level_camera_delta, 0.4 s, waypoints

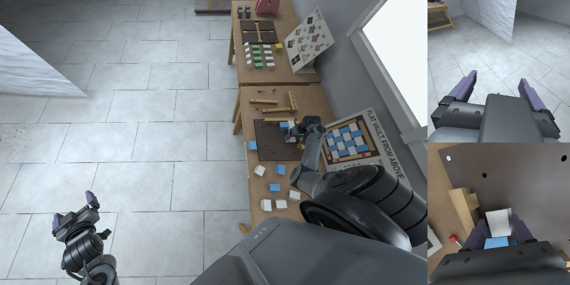R 525 876 375, 4 100 0, -100 3 -2, 55. L -508 570 -25, -72 44 55, 66 17 73, 94. Base. Head -36 69. Camera 926, 0 93 36, 100 0 0

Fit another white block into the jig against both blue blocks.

R504488500501500474500 L500500500500500499500 B500500500
